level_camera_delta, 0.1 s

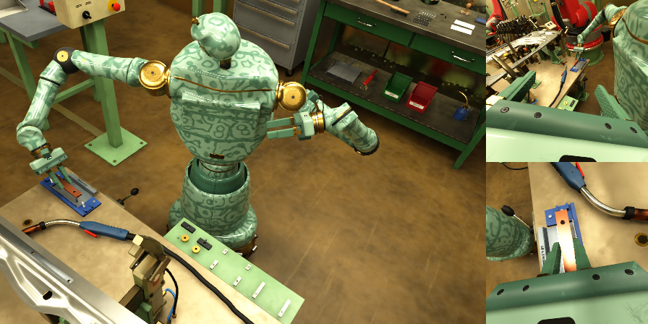R -539 1074 901, 51 78 -36, -57 0 -82, 24. L 160 694 847, -96 29 -3, 10 41 91, 110. Base. Camera 1824, 8 70 71, 99 -11 0

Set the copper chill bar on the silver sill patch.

R498519501501500500477 L500500500 B500500500
